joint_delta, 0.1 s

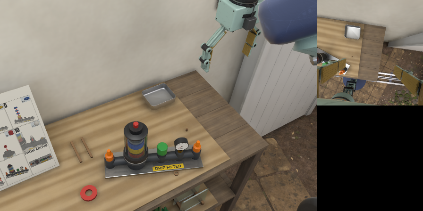R joints 22 27 116 0 37 -22, 639 -241 1115, 0 0 -100, 0 -100 0, 176. Torso joints 220. Base. Camera 42 434 1805, 56 -38 -73, -51 -86 5

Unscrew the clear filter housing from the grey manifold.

R491496507500497562460 B500500500
